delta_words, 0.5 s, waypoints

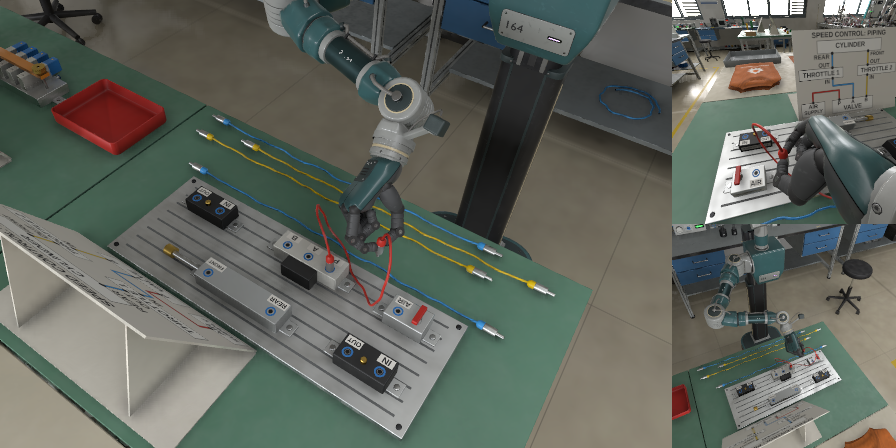R 87 651 521, 27 80 -53, -89 -2 -46, 3, tips 18 34 106, 18 58 108, 7 45 62, -10 43 56, -22 42 50. Base. Camera 782, 2 75 66, 100 -3 0

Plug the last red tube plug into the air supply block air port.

R right 26 down 46 near 28 tipnear 3 cw 1 tipright 3 close 2t500508496i502490494m500500500r500500500l500500500 B500499500
